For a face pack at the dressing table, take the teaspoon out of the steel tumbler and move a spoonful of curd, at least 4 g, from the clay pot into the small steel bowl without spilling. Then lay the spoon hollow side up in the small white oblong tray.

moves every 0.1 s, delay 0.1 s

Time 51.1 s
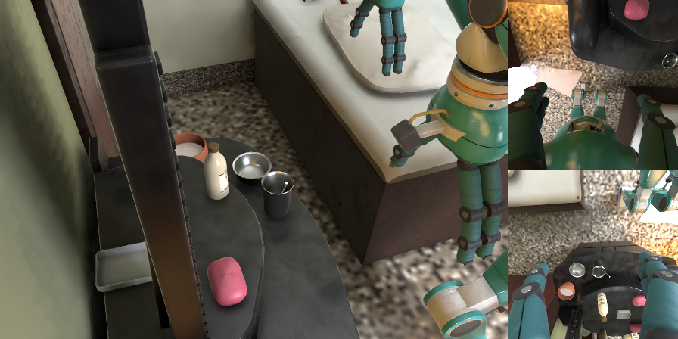C544 R556603439500600499532499405126t500425646i512574647m488574647e601581486 L550594332500600500469500595126t500575645i512426647m488426647e587560271

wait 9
Rt500501500i500499500m500499500
R500504502498504500500t500509500i500491500m500491500e503504502
R499508504496508501500t500512500i500488500m500488500e507509505
R499511506494512501500t500511500i500489500m500489500e512512507
R499514506492514501500t500508499i500490499m500490499e516514508
R499516506491515501500t500507500i500489500m500489500e516518508
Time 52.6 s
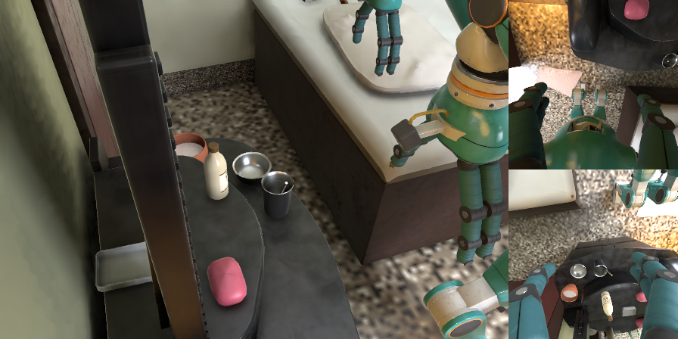C544 R555607441499600492519493402107t500437646i512561647m488561647e606586488 L550594332500600500469500595126t500575645i512426647m488426647e587560271

R499516507491516501500t500506500i500489500m500489500e518517507
R499517507491516500500t500506500i500488500m500488500
R500517506491516499500t500507500i500489497m500489497
R500517505490516499500t500508499i500489492m500489492
R499518505490515499500t500508499i500488486m500488486
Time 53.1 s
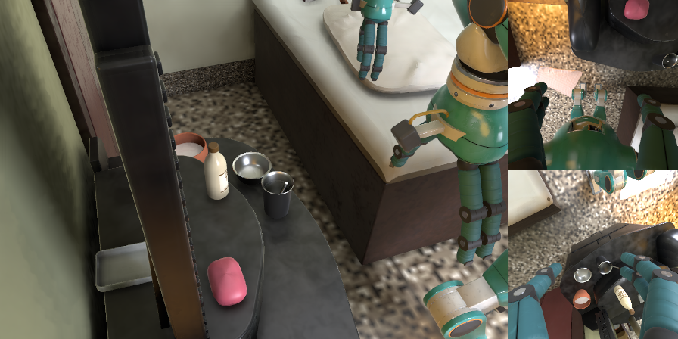C544 R555615443495597478492477403083t500446646i512546646m488546646e615592491 L550594332500600500469500595126t500575645i512426647m488426647e587560271

R499518505490515499500t500509498i500488487m500488487
R500518505490515499500t500509494i500489491m500489491
R500518504489515498500t500509491i500489496m500489496
R499518503489515498500t500511487
R498517502489515498500t500511489
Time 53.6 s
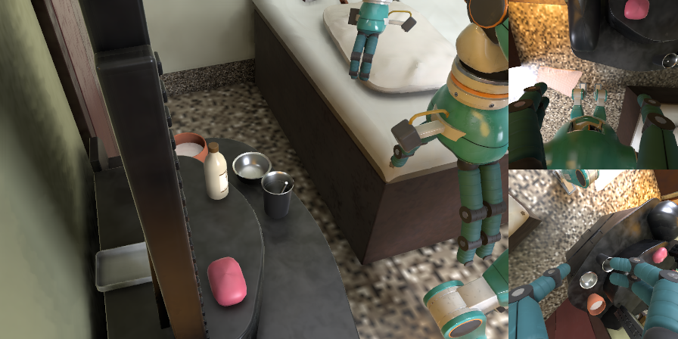C544 R554625445489592461465460415051t500460640i512528631m488528631e627597492 L550594332500600500469500595126t500575645i512426647m488426647e587560271

R498517502489515497500t500509493
R498517501489514497500t500507497
R498518500489514497500t500505500
R498518500489514497500t500495503i500499499m500499499
R497517499488513497500t500503500i500500499m500500499e514506498
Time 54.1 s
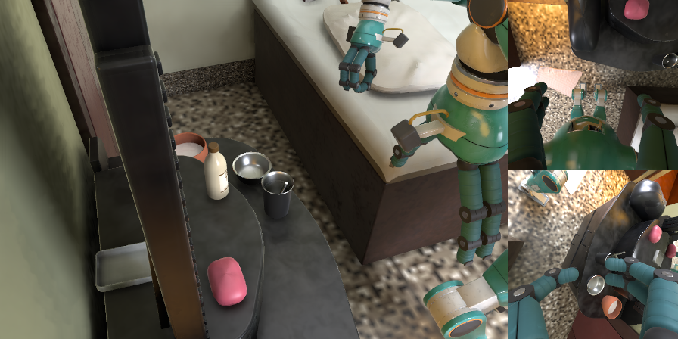C544 R553635445481583447442447438033t500473629i512523631m488523631e635602491 L550594332500600500469500595126t500575645i512426647m488426647e587560271

R496517498488513497500i500501500m500501500e512506498
R495517497488514497500i500501501m500501501e511508498
R495516496487513497500i500500501m500500501
R494516495487513496500
R493516494487513496500
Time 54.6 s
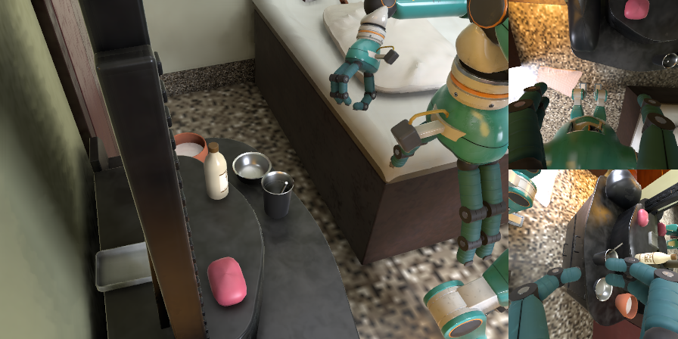C544 R550644444470569434425440472030t500476629i512523631m488523631e642608490 L550594332500600500469500595126t500575645i512426647m488426647e587560271

R492516493487512497500
R492515492486512497500
R491515490486512496500e501510499
R489515489486511496500e497499501
R487515487486511496500e493494503
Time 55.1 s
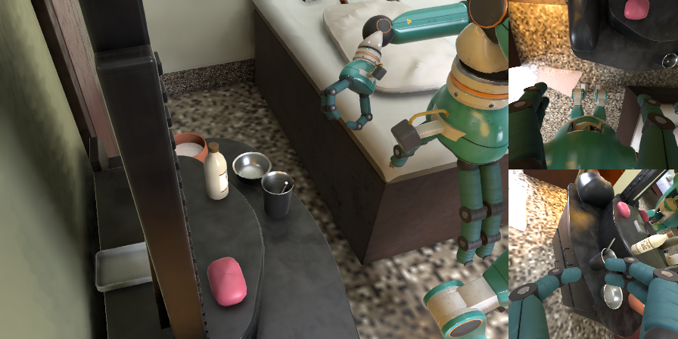C544 R545652439459555427419442501030t500476629i512523631m488523631e643614489 L550594332500600500469500595126t500575645i512426647m488426647e587560271

R485515486486512497500e492499503
R484515483486511497500e487507503
R481515481486511496500e484511504
R478515477485511496500e478516504
R475516473486510497500e473521504
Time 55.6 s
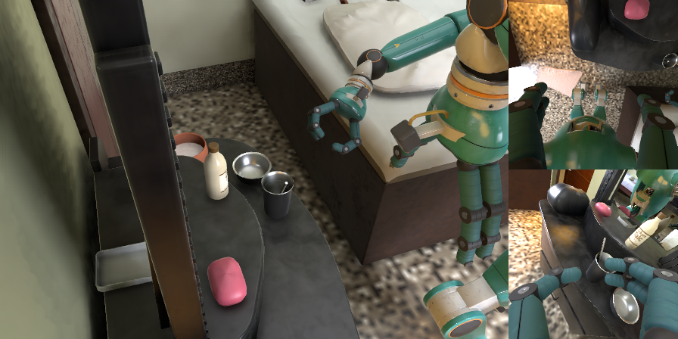C544 R536659431447538424418453533030t500476629i512523631m488523631e637615491 L550594332500600500469500595126t500575645i512426647m488426647e587560271

R472516470488508498500
R474513471491506499500
R477510474494505499500
R482507479496503499500
R487506485497502499500
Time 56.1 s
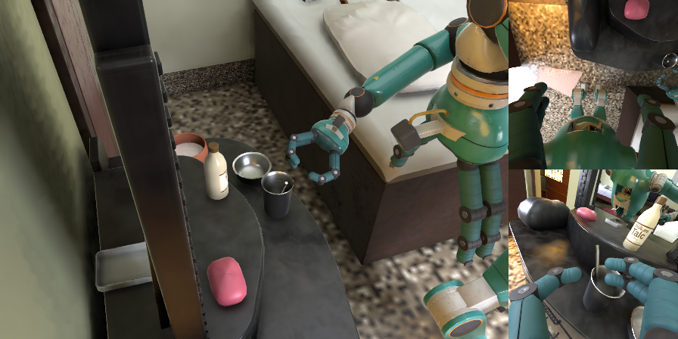C544 R522666416438524425423464553030t500476629i512523631m488523631e621629492 L550594332500600500469500595126t500575645i512426647m488426647e587560271

R493503492
hold
R500500500
hold
R499500500i500499500m500499500
R494499496t500502499i500498499m500498499
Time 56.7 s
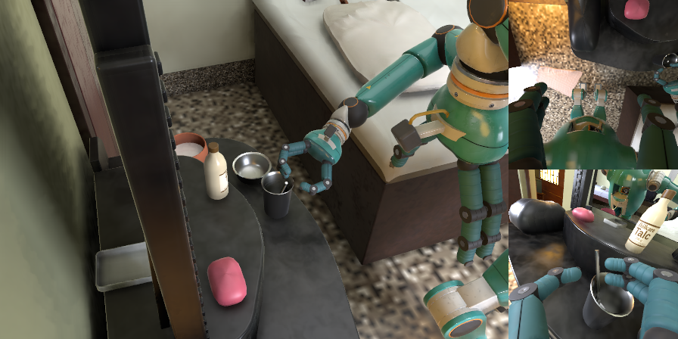C544 R518668412437523426423467555030t500476629i512523631m488523631e616632492 L550594332500600500469500595126t500575645i512426647m488426647e587560271

R489499492t500503500i500497500m500497500
R488500491t500501500i500499500m500499500
R490501492t500503499i500497499m500497499
R494502494t500504501i500496500m500496500
R496501496
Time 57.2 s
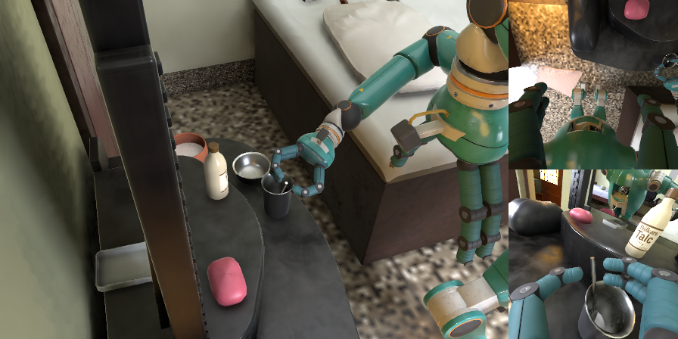C544 R513668408437523426423467555025t500478629i512521631m488521631e610633491 L550594332500600500469500595126t500575645i512426647m488426647e587560271

Rt500500501i500499500m500499500
Rt500502498i500497499m500497499
Rt500499499i500499500m500499500
Rt500502499i500498500m500498500
Rt500504501i500496501m500496501
hold
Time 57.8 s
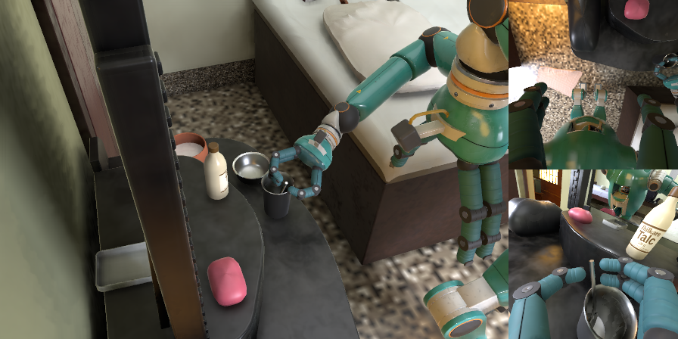C544 R512668407437523426423467555017t500482629i512516630m488516630e608633491 L550594332500600500469500595126t500575645i512426647m488426647e587560271

Rt500504501i500495500m500495500
R500501500t500504501i500495500m500495500
Rt500503500i500495500m500495500
R500500500t500504500i500495500m500495500
Rt500504500i500495500m500495500
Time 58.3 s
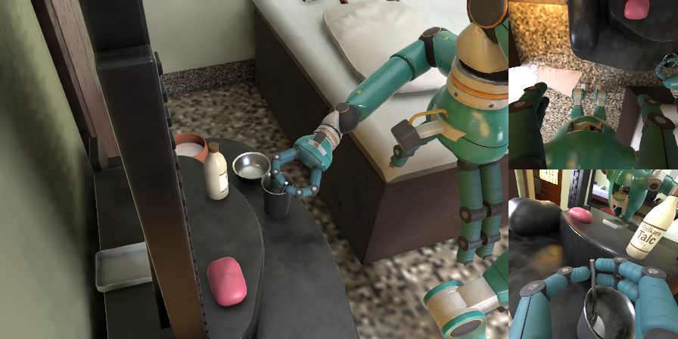C544 R512668407437523426423467555005t500487630i512510631m488510631e608633491 L550594332500600500469500595126t500575645i512426647m488426647e587560271

Rt500501499i500499499m500499499
Rt500503497i500498498m500497498
Rt500505495i500496496m500496496
Rm500495497
Rt500506497i500495498m500494497
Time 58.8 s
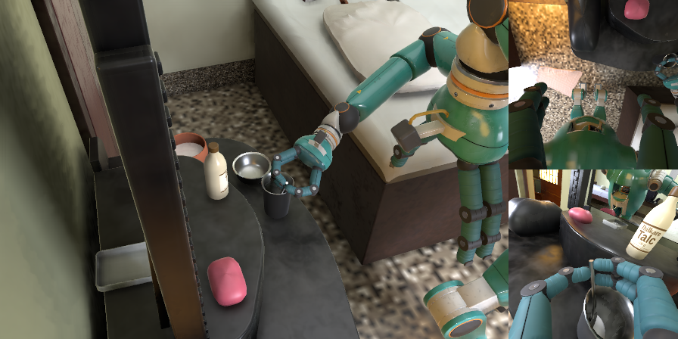C544 R512668407437523426423467555002t500489629i512508630m488508631e608633491 L550594332500600500469500595126t500575645i512426647m488426647e587560271

hold
Rm500495498
hold
R500498500
R500491500499500500500
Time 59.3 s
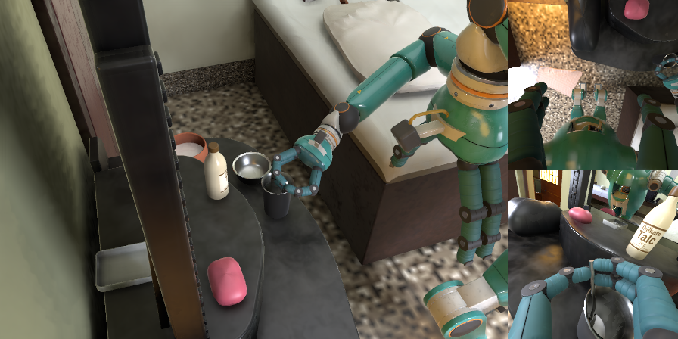C544 R512668407437523426423467555001t500489629i512508631m488508630e608633491 L550594332500600500469500595126t500575645i512426647m488426647e587560271

R500481500
R500469500
R500462500
R502459506496498502500e506473504
R504459512492496505500e515491502
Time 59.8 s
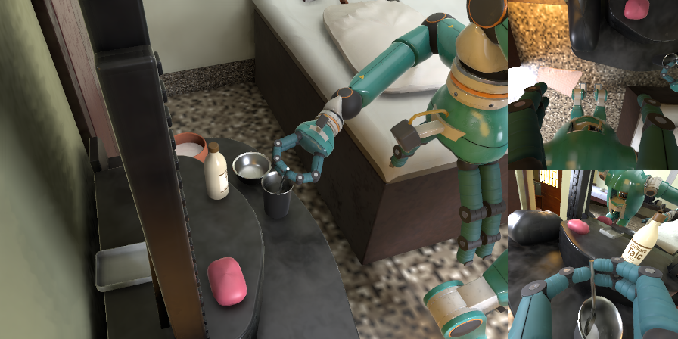C544 R512654407438522425423467555001t500489629i512508631m488508630e609620493 L550594332500600500469500595126t500575645i512426647m488426647e587560271

R500465516490495509500e516513500
R495472517490494512500e510526498
R487477519492494514500e500531496
R482481520495494515500e488529494
R476487519499494515500
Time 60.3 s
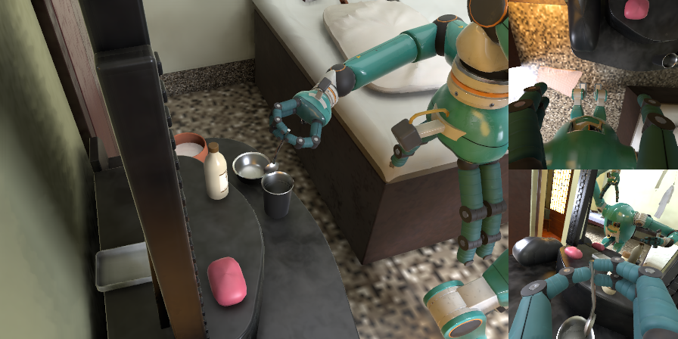C544 R511637416443500418424462553001t500489629i512508631m488508630e613628492 L550594332500600500469500595126t500575645i512426647m488426647e587560271

R472491519502495514500
R468495518505496512500
R466499517508497510500
R465502517511497508500
R464505517513498506500
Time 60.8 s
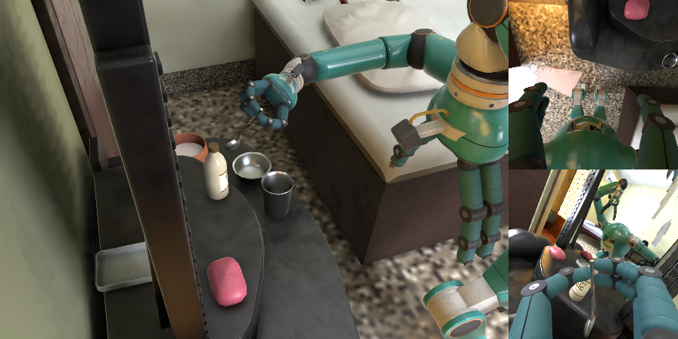C544 R496633426452491413431442543001t500489629i512508631m488507630e598633489 L550594332500600500469500595126t500575645i512426647m488426647e587560271

R464508516515498504500
R465511516517498502500i500494496m500495497
R467514515518498501500
R471516514518499499500
R476518513517500498500
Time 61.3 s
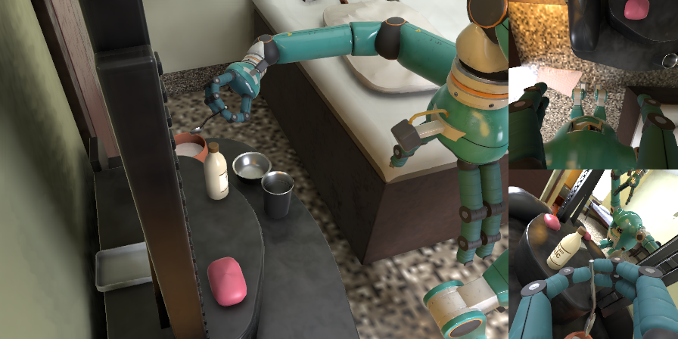C544 R476639435457516411434427518001t500489629i512507630m488507630e574621482 L550594332500600500469500595126t500575645i512426647m488426647e587560271

R480520512516500496500
R485521509514500496500
R489521507512500496500
R493520505509500496500
R496515503507500497500
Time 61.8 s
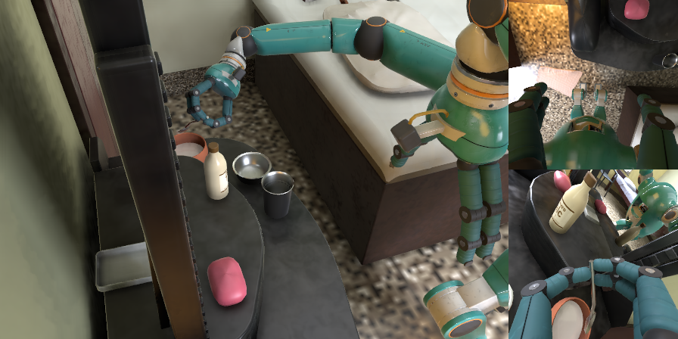C544 R467651440460541418429429499001t500489629i512507630m488507630e564621476 L550594332500600500469500595126t500575645i512426647m488426647e587560272

R498509501
hold
hold
hold
R501505499500503503500t500504498i500496498
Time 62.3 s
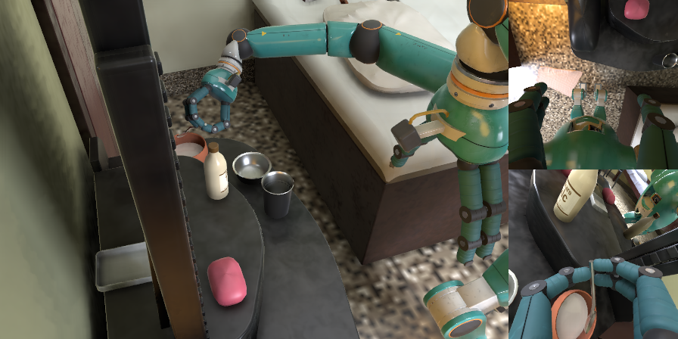C544 R467654441460546420428431496001t500489629i512507630m488507630e563621475 L550594332500600500469500595126t500575645i512426647m488426647e587560271

R503511498499506506500m500496498
R501517500498505503500t500503499i500497499
R497520503497502499500m500497498
R495524505496500497500t500503499
R496526505496500497500
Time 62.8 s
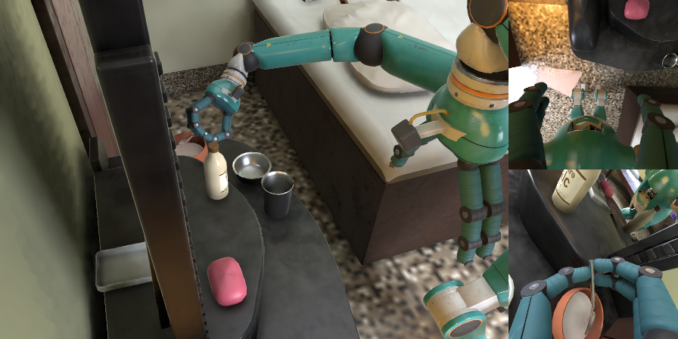C544 R466662441454542422430429503002t500489630i512508630m488507630e567624477 L550594332500600500469500595126t500575645i512426647m488426647e587560271

R497526502
R499525501
R499519501502500501500
R500511501504500503500
R501504499506500505500
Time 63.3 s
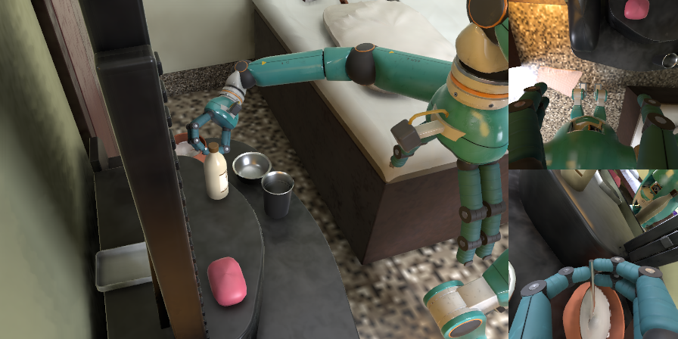C544 R465674442455541421429429504002t500488630i512508631m488507630e563634472 L550594332500600500469500595126t500575645i512426647m488426647e587560271

R503500498508500507500m500498499
R504498496510500510500e516493513
R506498494512499513500e520490515
R506498495513499514500e518487514
R505499495514500513500e516487512
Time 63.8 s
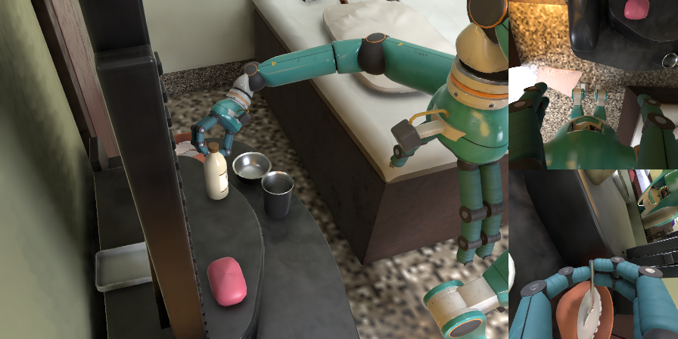C544 R467674441447546429443418489002t500488630i512508631m488507630e570630478 L550594332500600500469500595126t500575645i512426647m488426647e587560271

R504496496512500512500e513488509
R503494497510499510500
R501490498506499506500
R501487499502500502500
R500490500
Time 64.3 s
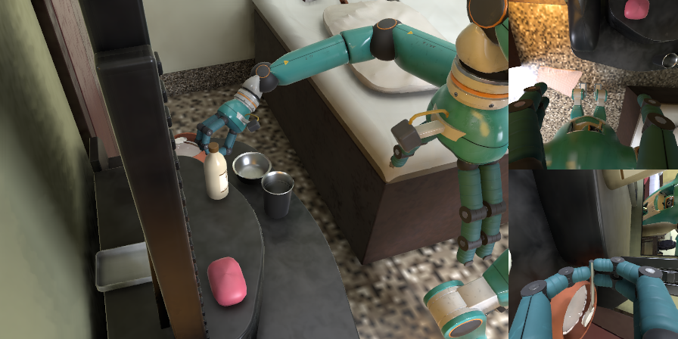C544 R468671439439548437457413474002t500488630i512508631m488507630e576623482 L550594332500600500469500595126t500575645i512426647m488426647e587560271

hold
hold
hold
hold
hold
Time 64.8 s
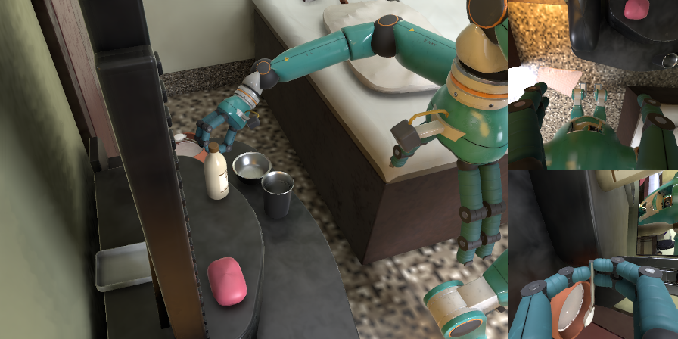C544 R468669439439548437457413475002t500488630i512508631m488507630e576621483 L550594332500600500469500595126t500575645i512426647m488426647e587560271

hold
hold
R505500502500496501500t500504497
R510501504500492502500t500506497i500496498m500496498
R515502506500488504500
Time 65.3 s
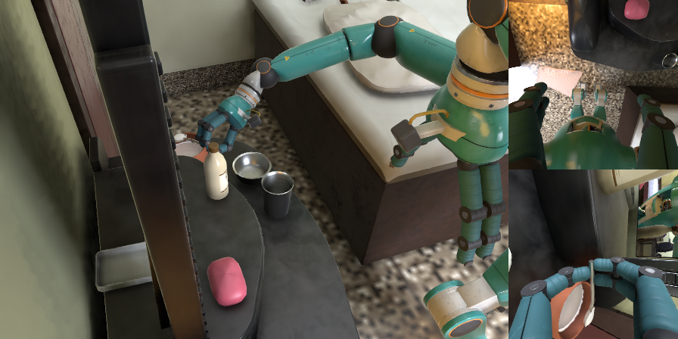C544 R470669440441548435459413473002t500488630i512508631m488507630e576622483 L550594332500600500469500595126t500575645i512426647m488426647e587560271

R519501506500485505500t500506497i500495498
R523502507500483506500
R525503508500483507500
R527504509500483507500
R530504509500482507500
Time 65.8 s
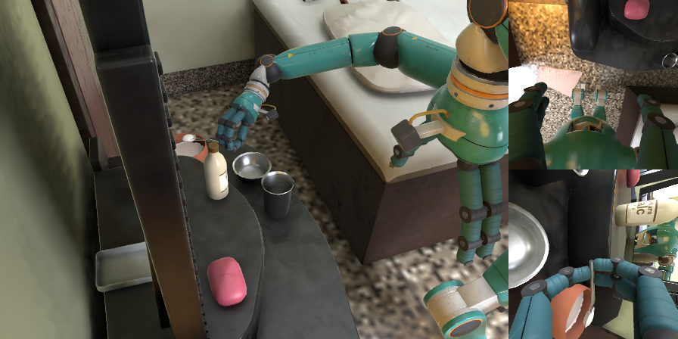C544 R482670443457542420479409464001t500489630i512508631m488507630e580629484 L550594332500600500469500595126t500575645i512426647m488426647e587560271

R533504509500482507500
R535504510500483506500
R537505509500484505500
R538506508500484503500
R539505508501485501500e511502504
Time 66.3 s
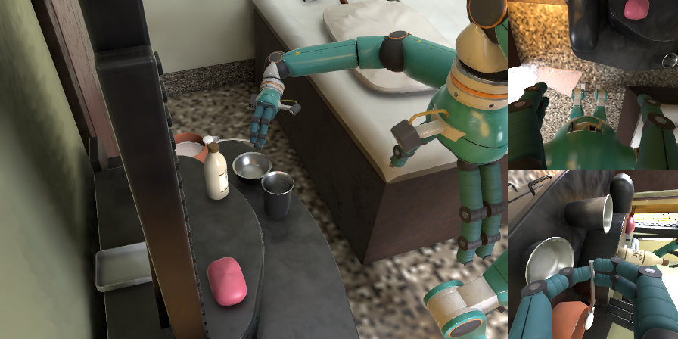C544 R501673448478538410502408460001t500489630i512508631m488507630e584633485 L550594332500600500469500595126t500575645i512426647m488426647e587560271

R538505508502485499500e509498504
R537505506504486496500
R534503505506487493500
R528501504509489489500
R519499502510492487500
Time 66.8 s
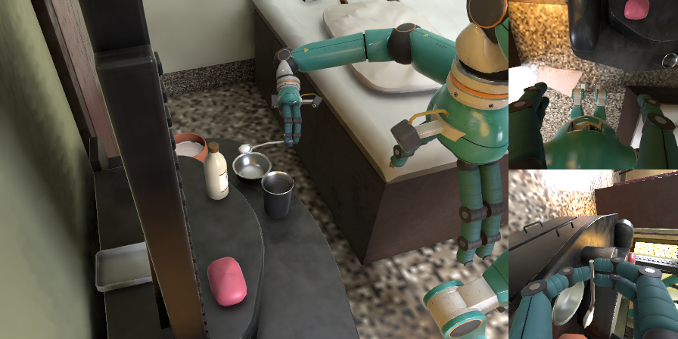C544 R521675452504545411506411455001t500489630i512508631m488507630e589629488 L550594332500600500469500595126t500575645i512426647m488426647e587560271

R509497500512494487500
R502495499513496487500
R496493498513498487500
R493492496513499487500
R492492495513499487500
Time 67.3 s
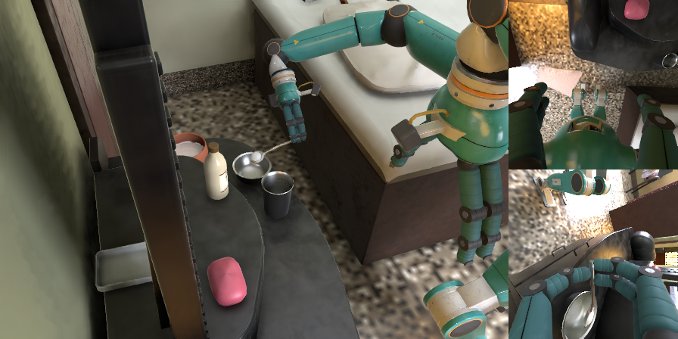C544 R524673451524561424490424436001t500489630i512507631m488507630e582617486 L550594332500600500469500595126t500575645i512426647m488426647e587560272

R492492494513499487500
R491491494513499487500e479503489 Le500500500
R490492494514499487500e480515489 Le500500500
R490494492513499487500
R490494491513499487500
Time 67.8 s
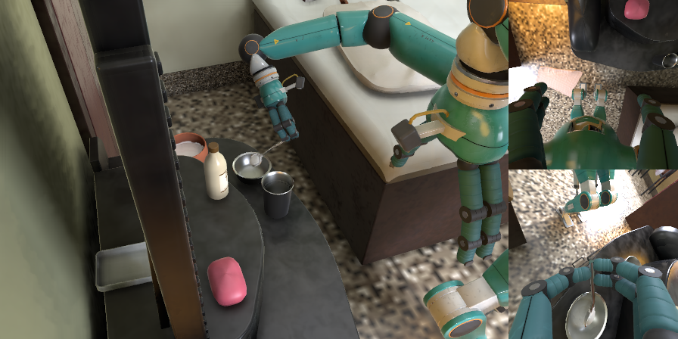C544 R520669449543569441475447419001t500489630i512507631m488507630e570614480 L550594332500600500469500595126t500575645i512426647m488426647e587560272

R491495492511499490500
R493496493508499492500e481503486
R494497494507499493500e484493487
R494497494506499494500e484487487
R495497495506499494500e483484486
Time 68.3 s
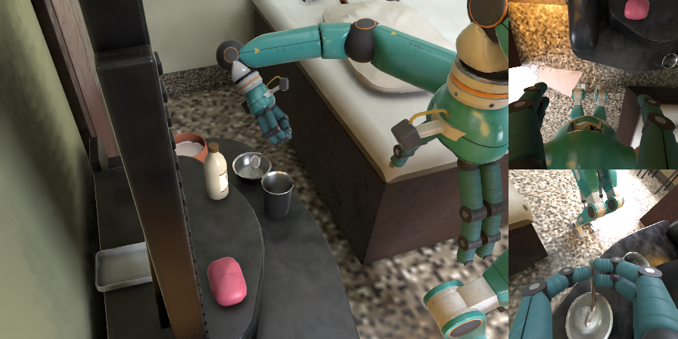C544 R517667445556569455468467411001t500489630i512507631m488507630e559618472 L550594332500600500469500595126t500575645i512426647m488426647e587560271

R495497496506500494500e483483485
R495498495506500494500e484486484
R495499495506499495500e485487484
R495499496506499495500e484486482
R496499496506500494500e483486479
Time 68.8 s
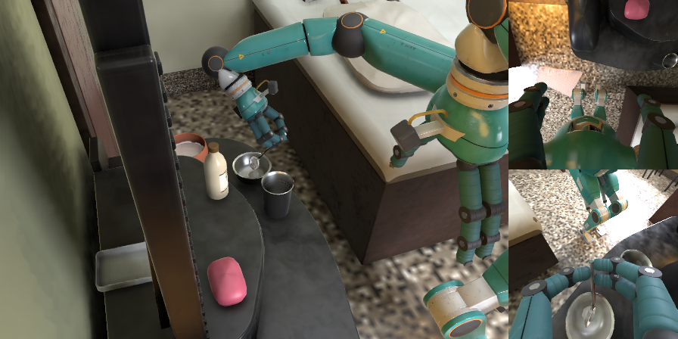C544 R514665443565567463466482408001t500489630i512507631m488507630e549609462 L550594332500600500469500595126t500575645i512426647m488426647e587560272

R496498497506500495500e485489481
Re492494490
hold
hold
hold
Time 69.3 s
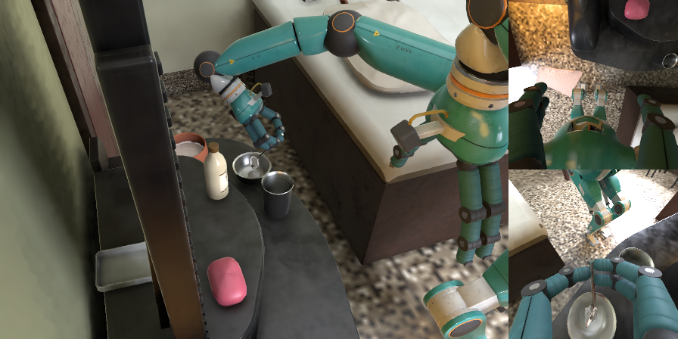C544 R513665442568566467466488407001t500489630i512507631m488507630e545606457 L550594332500600500469500595126t500575645i512426647m488426647e587560271

hold
hold
hold
hold
hold
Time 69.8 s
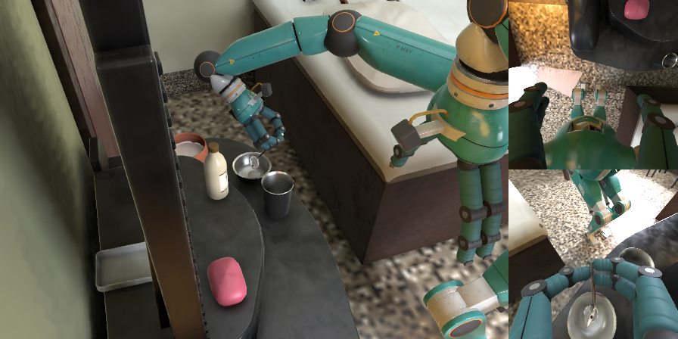C544 R513665442568566467466488407001t500489630i512507631m488507630e545606457 L550594332500600500469500595126t500575645i512426647m488426647e587560271

R500500500500500499500
R501500501499500501500
R505501504495500505500
R508502507491500508500
R510504509489501510500
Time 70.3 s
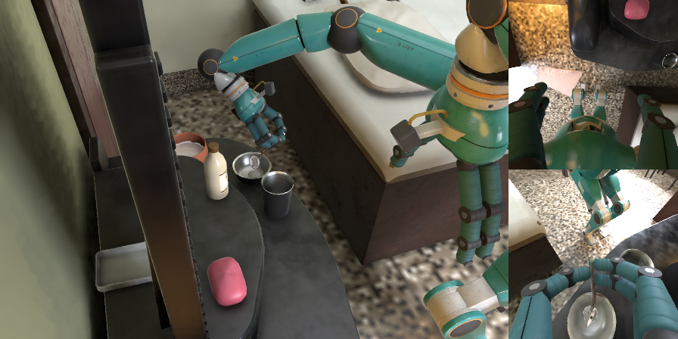C544 R514665443565567464466482408001t500489630i512507631m488507630e547605459 L550594332500600500469500595126t500575645i512426647m488426647e587560271

R511504510487501512500
R511504510486501513500
R511505509487502513500
R511507510487502513500t500506496i500495496
R510507509487502513500
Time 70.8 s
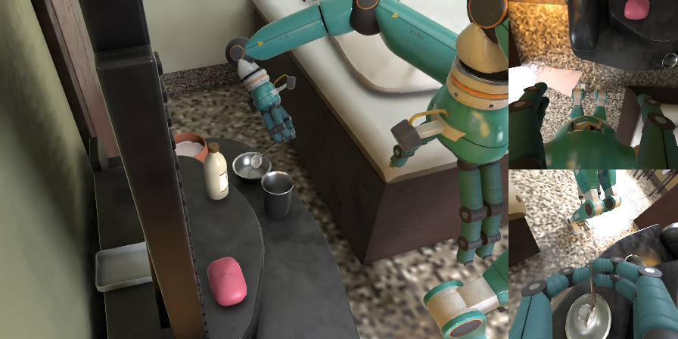C544 R519668447548569446472454416001t500489630i512507631m488507630e559601471 L550594332500600500469500595126t500575645i512426647m488426647e587560271

R508505506487501514500
R505502503488500514500
R503498500489499515500
R500494497490499515500
R498491494491499516500
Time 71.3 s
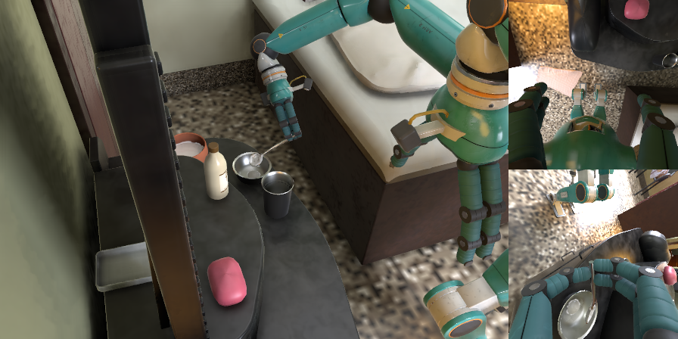C544 R522669449530566431488431429001t500489629i512507630m488507631e569598477 L550594332500600500469500595126t500575645i512426647m488426647e587560271

R496490492491499516500
R494488490492499517500
R493486488493498517500
R492484486493498517500i500495498
R491483484493498517500e514497505
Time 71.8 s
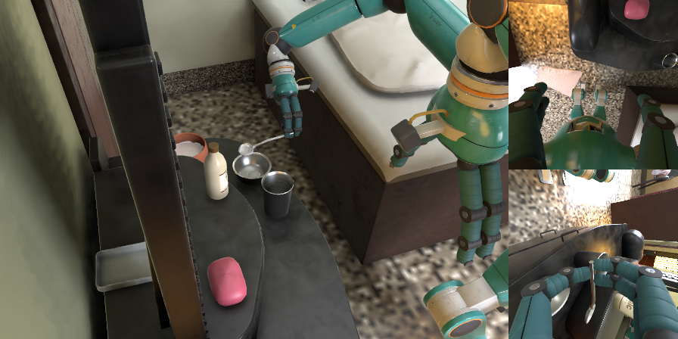C544 R519663443512561422513421440001t500489629i512507630m488507631e577593480 L550594332500600500469500595126t500575645i512426647m488426647e587560271

R490482483494499518500e514500506
R489481482494499518500e512498504
R488481480495499517500e509498503
R486480477496498518500
R485478474496498518500
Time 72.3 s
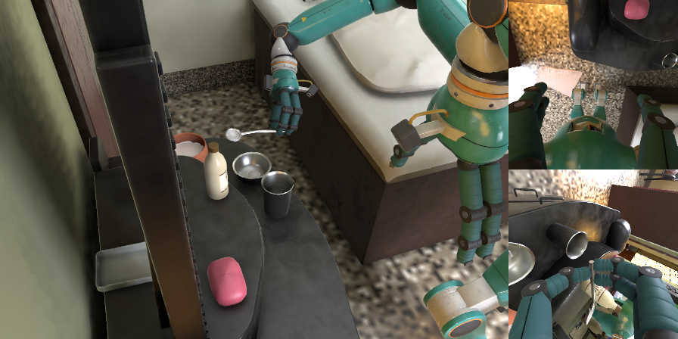C544 R512652433495553416541424449001t500489629i512507630m488507631e584592482 L550594332500600500469500595126t500575645i512426647m488426647e587560271

R485478470497498517500
R484478466499499515500
R484480462500499512500
R486486458502499505500
R488492455504499498500
